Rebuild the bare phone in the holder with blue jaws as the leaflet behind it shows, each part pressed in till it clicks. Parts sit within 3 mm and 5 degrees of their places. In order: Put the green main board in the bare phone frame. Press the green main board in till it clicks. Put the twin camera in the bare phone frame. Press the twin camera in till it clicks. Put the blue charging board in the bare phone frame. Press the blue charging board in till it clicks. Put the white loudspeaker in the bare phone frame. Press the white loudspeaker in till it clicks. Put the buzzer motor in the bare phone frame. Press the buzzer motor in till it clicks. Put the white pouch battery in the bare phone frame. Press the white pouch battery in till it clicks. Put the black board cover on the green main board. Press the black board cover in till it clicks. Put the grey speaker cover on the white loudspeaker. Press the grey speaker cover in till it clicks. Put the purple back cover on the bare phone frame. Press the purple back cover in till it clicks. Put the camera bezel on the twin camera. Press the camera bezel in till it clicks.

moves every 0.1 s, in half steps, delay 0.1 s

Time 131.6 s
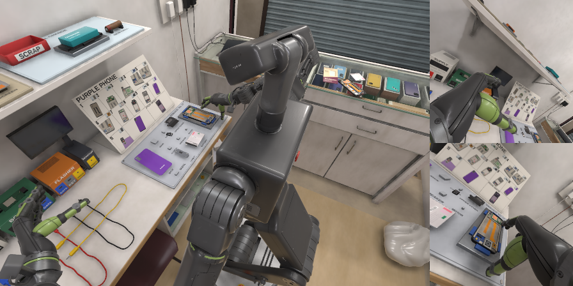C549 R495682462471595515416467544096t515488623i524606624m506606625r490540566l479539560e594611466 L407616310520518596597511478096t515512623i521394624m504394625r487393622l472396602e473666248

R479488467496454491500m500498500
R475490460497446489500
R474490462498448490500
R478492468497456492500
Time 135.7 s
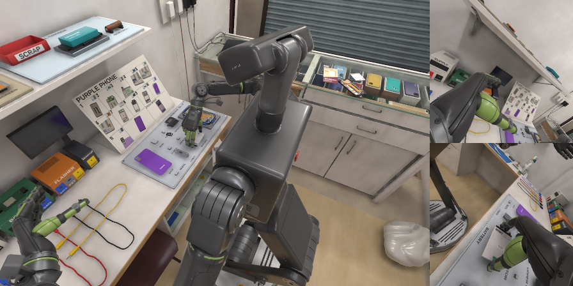C549 R475688425499600498461498408090t515495625i524600626m506600625r490540566l479539559e552649470 L407616310520518596597511478096t515512623i521394624m504394625r487393622l472396602e473666248

Rt500506501i500501499m500496500r500500497l500500497
Ri500501499l501500497
Rt500504500r500500497l501501497
Ri500501499r500500497
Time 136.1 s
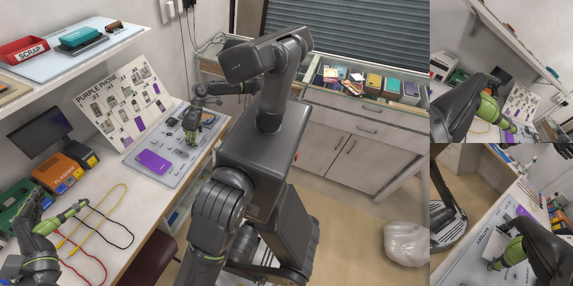C549 R475688425499600498461498408085t515497625i523596627m506596625r490540563l479539557e552649470 L407616310520518596597511478096t515512623i521394624m504394625r487393622l472396602e473666248

Rl500500498
Rt500504501r500501498l500500498
hold
hold
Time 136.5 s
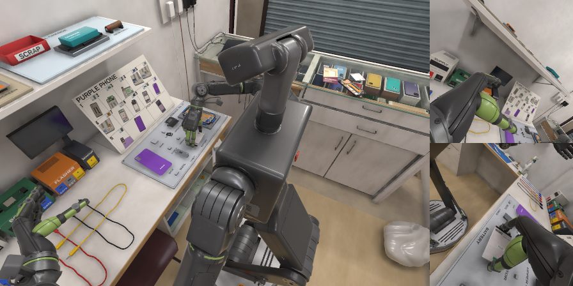C549 R475688424499600498461498408085t515496625i523596627m506596625r490540560l479540554e552649470 L407616310520518596597511478096t515512623i521394624m504394625r487393622l472396602e473666248

Rr500501499
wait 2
R502498501
R502494501
R502488501
R502480501
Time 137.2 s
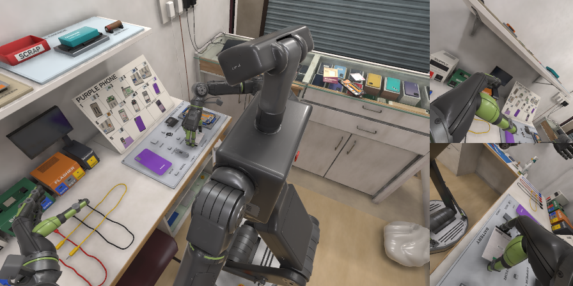C549 R475687425499600498461498408085t515497625i523596627m506596625r490541559l479540554e552649470 L407616310520518596597511478096t515512623i521394624m504394625r487393622l472396602e473666248

R500476500
R501476498
R503482499
hold
